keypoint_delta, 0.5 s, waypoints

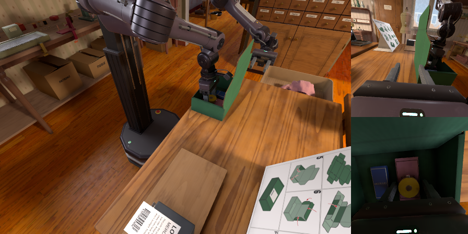R 145 545 633, 14 99 -9, -52 0 -85, 70. L 372 442 739, -52 10 -85, -85 -1 53, 51. Base. Camera 1324, -3 72 70, 100 4 0

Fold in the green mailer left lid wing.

R499509502501499500501499500 L439494497499496498500495499 B500500500
